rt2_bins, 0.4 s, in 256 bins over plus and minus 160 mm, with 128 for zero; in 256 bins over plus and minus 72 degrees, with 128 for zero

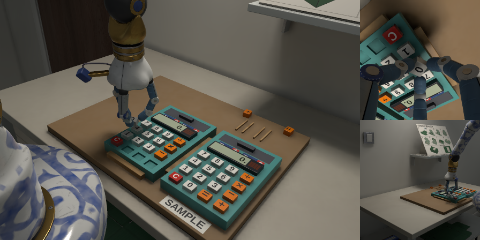R 401 104 883, 6 5 -100, 90 43 7, 21, tips 0 -17 147, 16 10 146, -17 10 146. Base. Camera 17 -328 1252, 66 51 -55, 64 -77 5

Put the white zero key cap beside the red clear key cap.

0 91 99 123 133 128 87 246 128 129 127 127 128 127 128 128 128 128 128 128
